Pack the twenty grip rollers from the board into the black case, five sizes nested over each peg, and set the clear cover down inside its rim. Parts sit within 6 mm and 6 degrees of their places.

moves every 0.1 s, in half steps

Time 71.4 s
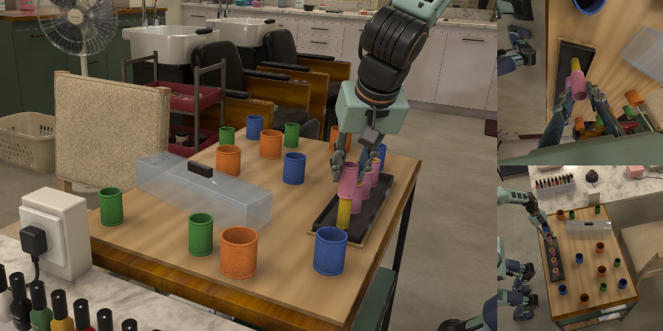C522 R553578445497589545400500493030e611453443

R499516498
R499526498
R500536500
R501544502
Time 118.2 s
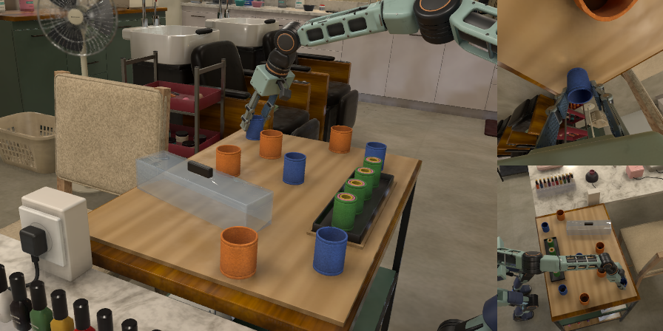C522 R512596574472589535422500437047e604513503

R500500500500500500490
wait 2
R502474496500502500500
R510446490
R525426472500508500500
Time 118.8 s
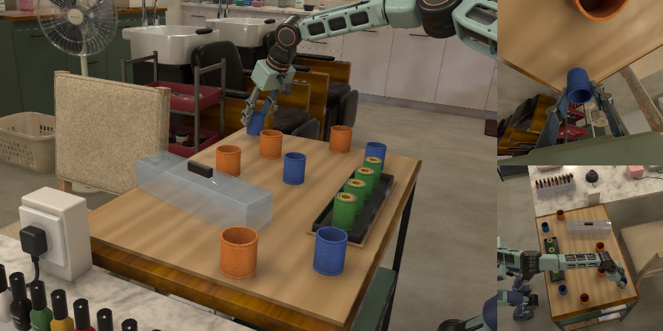C522 R513590573472589536422500438047e606508502

R540426452498514501500
R554436437499516498500e551400476
R564454427499518498500e551404469
R566474421497520499500
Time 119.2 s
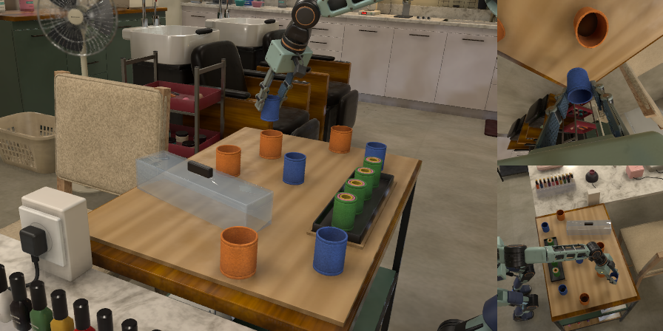C522 R523577561475588540415500447047e616486497

R569484419496522498500
R572490416496522498500
R572496416499522498500e526434444
R570500417499522498500
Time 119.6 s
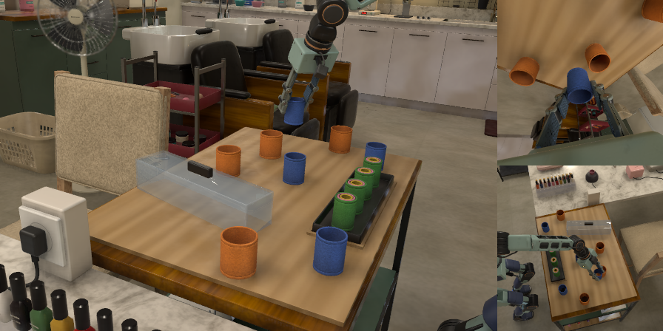C522 R538574543482589542408500461047e623469485

R569500415499524498500
R569500415497524499500
R569502415497522499500
R572502416498522497500e521462440
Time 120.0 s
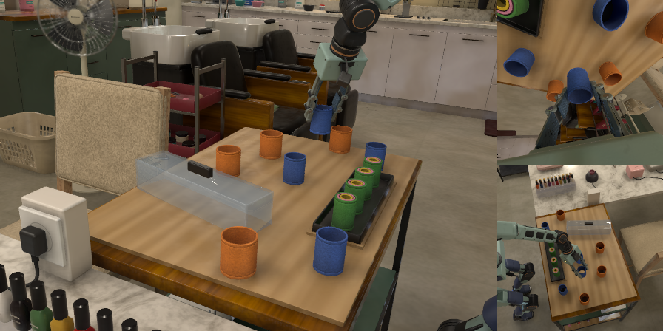C522 R553574525488589545403499476047e627457470

R571500414498522497500e521466440
R568500418499520498500e521466435
R567502416497518499500e522468433
R561504422497516499500e520476438
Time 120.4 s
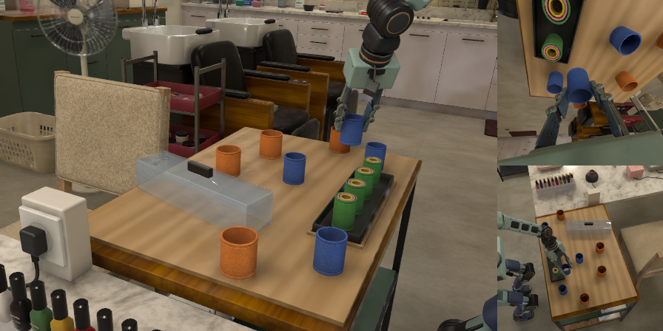C522 R568574507495589546400500491047e632450455

R552504434499514498500e517482449
R540508452499510498500
R523510468
R511512482497502499500
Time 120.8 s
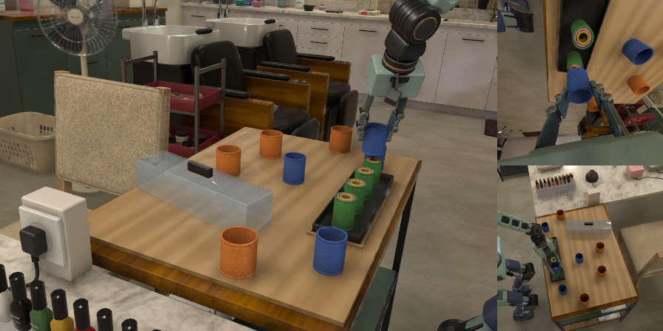C522 R577575496499589546400500498047e635447447

R502512495
R500508500
hold
hold
